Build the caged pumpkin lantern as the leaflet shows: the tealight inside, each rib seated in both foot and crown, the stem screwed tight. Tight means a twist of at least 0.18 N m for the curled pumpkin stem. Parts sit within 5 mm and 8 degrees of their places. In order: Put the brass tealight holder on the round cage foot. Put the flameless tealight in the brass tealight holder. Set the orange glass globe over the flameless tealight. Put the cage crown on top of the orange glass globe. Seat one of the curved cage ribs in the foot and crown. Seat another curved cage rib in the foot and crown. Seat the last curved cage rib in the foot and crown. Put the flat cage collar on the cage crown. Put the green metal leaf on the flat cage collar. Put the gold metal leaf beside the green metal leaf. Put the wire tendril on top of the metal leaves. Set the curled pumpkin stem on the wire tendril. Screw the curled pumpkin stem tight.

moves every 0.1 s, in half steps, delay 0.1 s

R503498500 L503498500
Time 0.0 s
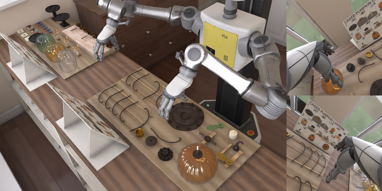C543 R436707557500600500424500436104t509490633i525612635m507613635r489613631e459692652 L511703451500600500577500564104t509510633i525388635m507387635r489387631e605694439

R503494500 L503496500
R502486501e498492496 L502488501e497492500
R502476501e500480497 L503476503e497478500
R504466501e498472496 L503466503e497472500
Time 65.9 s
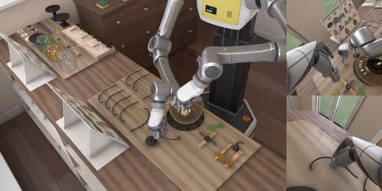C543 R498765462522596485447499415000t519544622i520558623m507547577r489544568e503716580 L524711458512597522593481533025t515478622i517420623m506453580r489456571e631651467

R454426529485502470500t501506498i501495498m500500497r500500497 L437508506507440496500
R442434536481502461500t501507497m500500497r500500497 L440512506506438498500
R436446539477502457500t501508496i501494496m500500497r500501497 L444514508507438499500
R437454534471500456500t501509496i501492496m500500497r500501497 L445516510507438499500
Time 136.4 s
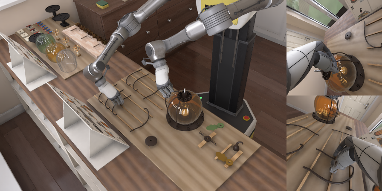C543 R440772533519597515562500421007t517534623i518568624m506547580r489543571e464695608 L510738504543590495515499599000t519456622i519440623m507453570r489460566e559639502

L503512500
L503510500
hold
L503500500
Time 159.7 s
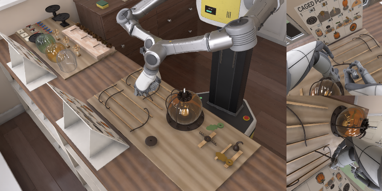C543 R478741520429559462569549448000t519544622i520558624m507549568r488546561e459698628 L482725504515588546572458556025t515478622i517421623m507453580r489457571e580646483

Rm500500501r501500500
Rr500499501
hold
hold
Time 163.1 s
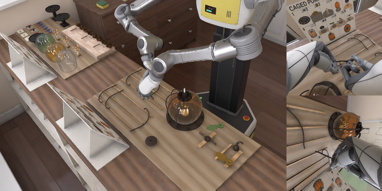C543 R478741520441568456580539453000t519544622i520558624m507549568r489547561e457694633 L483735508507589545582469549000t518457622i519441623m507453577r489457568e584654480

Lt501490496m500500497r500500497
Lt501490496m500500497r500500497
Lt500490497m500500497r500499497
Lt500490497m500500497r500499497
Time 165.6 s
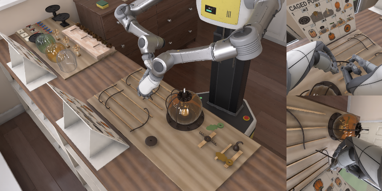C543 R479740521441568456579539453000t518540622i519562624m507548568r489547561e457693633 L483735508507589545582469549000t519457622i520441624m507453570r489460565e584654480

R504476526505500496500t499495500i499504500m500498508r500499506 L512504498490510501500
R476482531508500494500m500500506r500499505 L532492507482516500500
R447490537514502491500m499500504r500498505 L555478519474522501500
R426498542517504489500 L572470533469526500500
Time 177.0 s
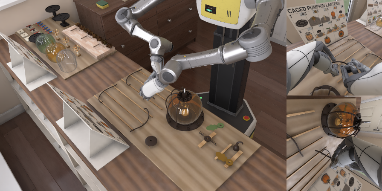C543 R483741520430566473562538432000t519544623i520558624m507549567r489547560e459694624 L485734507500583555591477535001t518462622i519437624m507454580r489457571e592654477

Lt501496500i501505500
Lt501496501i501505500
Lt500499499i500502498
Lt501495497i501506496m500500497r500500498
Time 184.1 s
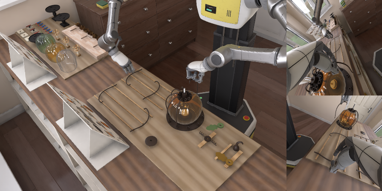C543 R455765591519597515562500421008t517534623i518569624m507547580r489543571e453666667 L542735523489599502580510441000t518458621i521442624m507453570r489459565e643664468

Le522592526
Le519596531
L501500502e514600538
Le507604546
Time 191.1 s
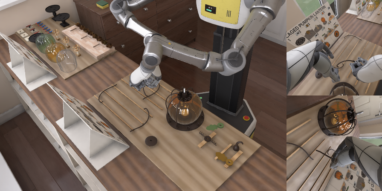C543 R482739526439579492552533421000t519544623i519558624m507548568r489547560e454680622 L481716503525590535594468515025t515479622i517421624m507453580r489457572e577688496

R513472468496504519500
R507486486498502510500t501511495i502491496
Rt501507496i501495497
Rt501506497i501496498
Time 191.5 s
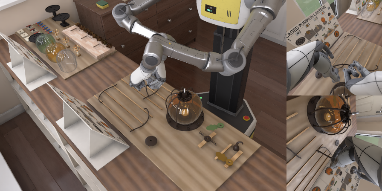C543 R485733518428569492544537418000t519544623i519558624m507548568r489547560e457681610 L481716503525590535594468515025t515479622i517421624m507453580r489457572e577688496

Rt501506497m500500501r500500501
Rt501506497r500499501
Rt501506497
L503500500501500502500t501496500i501504500
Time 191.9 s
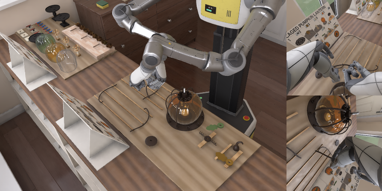C543 R485733518427568492544537418000t519544623i520558624m507548569r489547561e457682610 L481716503525590535594468515025t515479622i517421624m507453580r489457572e577688496

L504504502504502505500t501493500i501507500
L507512502506506508500t501490500i501510500
L507518502509508511500t502489500i501505500
L507520502510508512500t501495500i501505500
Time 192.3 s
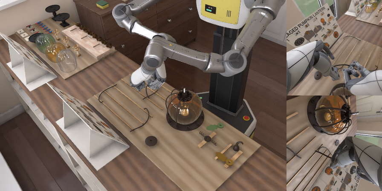C543 R485733518427568492544537418000t519545623i520558624m507548569r489546561e457682610 L481718503523590537595471512016t516473622i518427624m507453580r489457572e578690495

L508520504509506514500t501496500i501504500
L509522508508504509500t500498499i500504499r500500499
L509522511t500499500i499501500r500500499
L508520512t500498499i500502499
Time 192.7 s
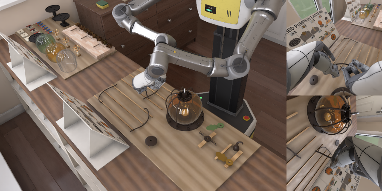C543 R485733518427568492544537418000t519545623i520558624m507548569r489546561e457682610 L482723504517589542597478506006t517466622i519433624m507453580r489457572e582696496

L505514509t500495499i501505498m500500498r500500498
L504508505t500499500i500501500m500499500r500500501
L504502502t500496499i500504499m500499499r500500499
Lt499502501i499498502m500500502r500500501
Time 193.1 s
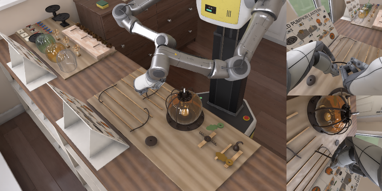C543 R485733518427568492544537418000t519545623i520558624m507548569r489546561e457682610 L482726506517589542598479505001t518463621i519436622m507453579r489457570e583698497

Lr500500501
hold
L503500500t500497500i500503500
L503502500t501495500i501506500
L504504502
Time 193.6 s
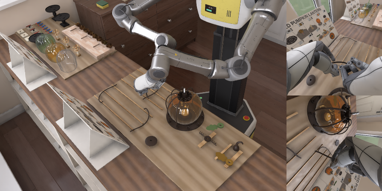C543 R485733518427568492544537418000t519544623i520558624m507548569r489546561e457682610 L483727505517589542598479505002t517463622i518435624m507453580r489457572e583698497

Lt501495500i501506500
Lt501495500i501506499
Lt500499500i500501499
Lt500497498i500504497m500500499r500500499
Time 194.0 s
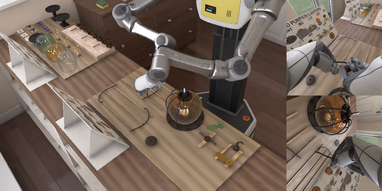C543 R485733518427568492544537419000t519544623i520558624m507548569r489546561e457682610 L483727506517589542598479505000t518458623i519441625m507453580r489457572e584699497

Lt500493496i501508495m500500497r500500497
Lt501490495i502511494m500500496
Lt501490496i502510495r500500497
Lt501491497m500500497r500500497
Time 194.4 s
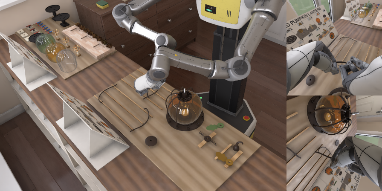C543 R485733518427568492544537418000t519544623i520558624m507548569r489546561e457682610 L483727506517589542598479505000t518458621i519442623m507453577r489457569e584699497

Lt501491497m500500497r500500497
Lt501491497m500500497r500500497
Lt501491496m500500497r500499497
Lt501491496m500500497r500499497
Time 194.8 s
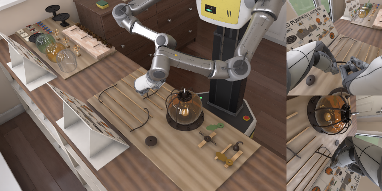C543 R485733518427568492544537418000t519544623i520558624m507548569r489546561e457682610 L483727506517589542598479505000t518458622i520442623m507453574r489457565e584699497

Lt501491496m500500497r500499497
Lt502491497r500502500
Lr500502501
hold
Lr500501502
Lr500501501
Lr500501501
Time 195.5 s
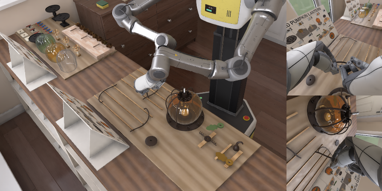C543 R485733518427568492544537418000t519544623i520558624m507548569r489546561e457682610 L483727506517589542598479505000t518458622i519442623m507453571r489458564e584699497

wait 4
R503498500501500502500t500503498i500498499
Rt500501500i500499500
Rt500499500i500501500
R501498502
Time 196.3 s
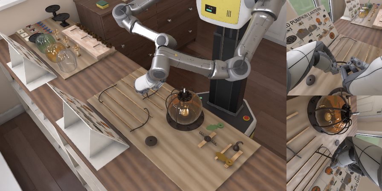C543 R485733518427568492544538419000t519544623i519559624m507548569r489546561e457681610 L483727506517589542598479505000t518458622i519442623m507453571r489459565e584699497

Rt500498500i500502500
R504496502t499496500i499503500m500500502r500499503
R514486501t499493500i499506500m500499506r500498505
R527476504500498500500t499491499i499508499m500499508r500499506
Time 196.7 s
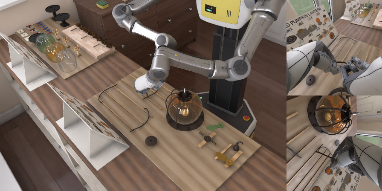C543 R485733518427568492544538419000t518541623i519561624m507548570r489545563e457681610 L483727506517589542598479505000t518458622i519442623m507453571r489459565e584699497

R536474514500490497500r500499506
R538476526502478493500m500501504r500499505
R531488539505464488500t500499500i500501500m500500502
R523502552510450484500m500500502r500500502 L501498502
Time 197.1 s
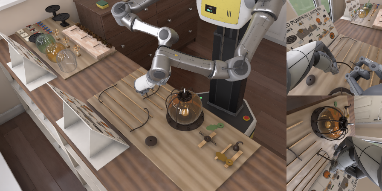C543 R493728521431571484555537425008t517534622i518568623m507548578r489543570e456679611 L483727505517589542598479505000t518458622i519442623m507453571r489459565e584699497

R515512555514442483500i500499500 L498506501497502503500
R511514553516440481500m500500502 L503512503494504505500
R510516549517440483500 L529506507492508509500
R507516546518440487500 L557494509489512515500
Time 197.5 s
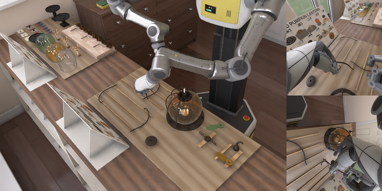C543 R496731532451580466584535459008t517534622i518568624m507547580r489544571e450669626 L483729506516591539598481504000t518457622i519442623m507453571r489459565e584700497

R506516542521440490500 L583482514487516519500
R504516536522440492500 L598476520487520519500
R503514531523440493500 L602472524487526519500
R502514530523440496500 L599470527490530519500
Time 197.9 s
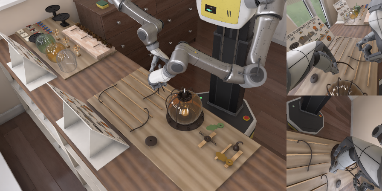C543 R498735541472588461594532506008t517534622i518568624m507547580r489544571e448655629 L500726509507596527600495492000t518457622i519442623m507453571r489459565e601708493

R501514526523438499500 L595470532491534518500
R500514521524438503500 L592472538493538516500
R499514517522438505500 L585476541493546514500
R499514514522438508500 L579484541493552511500
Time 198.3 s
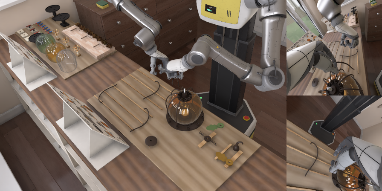C543 R498739546489593466580529552008t517534622i518568624m507547580r489544571e449650620 L520720516499598519594507467000t518457622i519442623m507453571r489459565e619712490

R498514513520438512500 L574492535491556511500
R496516508519440513500e520502431 L573500525489556512500
R495516507517440514500 L576512509488554513500
R495516504517438514500 L579522494486552517500
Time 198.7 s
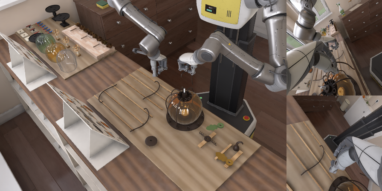C543 R497743549496597475546524586008t517534622i518568624m507547580r489544571e452650607 L536719522495599510572511432000t518457622i519442623m507453571r489459565e630710487

R496516501516438516500 L580530480486548520500
R496518498514438517500 L578538471485542523500
R495522497514440520500e534502435 L567546464487536522500e579506519
R493524495512440521500 L549550462490530519500
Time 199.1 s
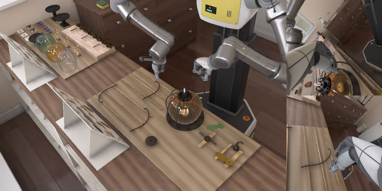C543 R496747549495599484500516599008t517534622i518568624m507547580r489544571e457652595 L551727516481598502544511411000t518457622i519442623m507453571r489459565e648709487

R491528492510438521500 L524544469495520512500
R488536492508440522500 L503532482498510507500
R487548490505446522500 L495516491
R487556490504452520500
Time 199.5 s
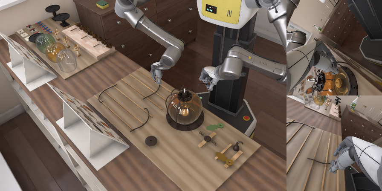C543 R493754547486598487455506589008t517534622i518568624m507547580r489544571e464654584 L555735510472596502531511406000t518457622i519442623m507453571r489459565e657711491

R489550493503468513500 L500498503
R492538494501486507500
R495522497
R498508501498498501500
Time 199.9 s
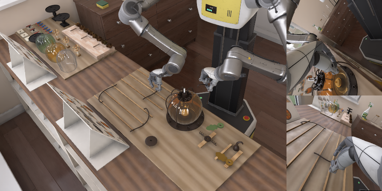C543 R491764545481597486439500579008t517534622i518568624m507547580r489544571e469661578 L555736510472596502531511406000t518457622i519442623m507453571r489459565e657711491

hold
hold
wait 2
R498500504 L498498504
hold
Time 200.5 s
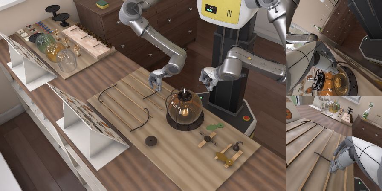C543 R491764545481597485438500579008t517534622i518568624m507547580r489544571e469662578 L555736510472596502531511406000t518457622i519442623m507453571r489459565e657711491

hold
L500498503
hold
hold
R498504501 L493500498
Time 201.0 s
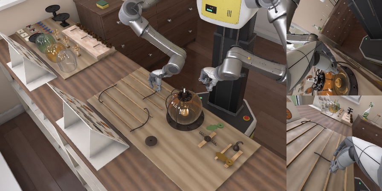C543 R491765545481597485438500579008t517534622i518568624m507547580r489544571e469662578 L555736510472596502531511406000t518457622i519442623m507453571r489459565e657711491

R497512500t500503499i500496499m500500499r500500499 L483502496500496500500
R496524498499500498500t500501500i500499500m499500500r501500500 L472504492499494498500
R497530497t500502500i500498500r501500500 L466506487499492498500
R496526498t500505499i501495498m500500498r500500498 L467508489500494500500
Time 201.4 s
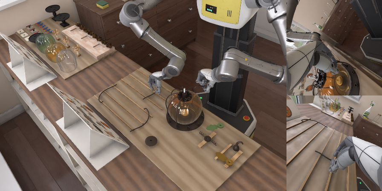C543 R490769545481597485438500579005t517535622i518566623m507547580r490544571e470664578 L550737508473596501534511407000t518457622i519442623m507453571r489459565e654712491

R497518500t500500501i500500501m500500501r499500500 L474508491500496500500
Ri500501501m500500501 L482504494
Ri499503501 L490500498500498500500
Rt500499500r500500501
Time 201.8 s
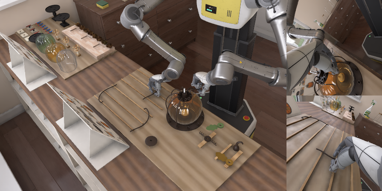C543 R490772544482597485438500579004t517536622i519566624m507547580r489544571e471667578 L545738506473596501537511408000t518457622i519442623m507453571r489459565e648712490

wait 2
R501500502
hold
L500500503
R500498503 L501504504
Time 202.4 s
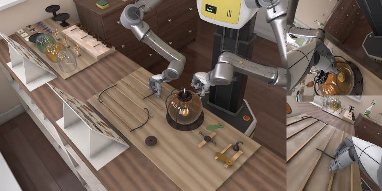C543 R490772544482597485438501579005t517535622i518566624m507547580r489544571e471667578 L545738506473596501537511408000t518457622i519442623m507453571r489459565e648712490

L501508504500500503500
L501510504
L501510502
L501510502
